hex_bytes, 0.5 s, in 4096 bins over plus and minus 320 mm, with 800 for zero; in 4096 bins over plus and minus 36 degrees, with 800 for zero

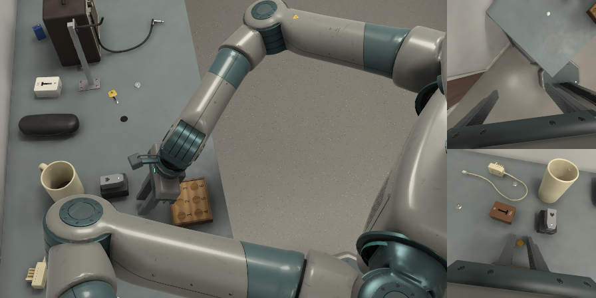R -207 1060 527, -45 89 -8, -19 0 98, 30. L -67 811 -17, 0 100 0, 47 0 88, 128. Base. Camera 1909, -1 84 54, 100 1 0

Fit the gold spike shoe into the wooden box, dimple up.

7E67FE82D800800800C44800800800800800800000800800800
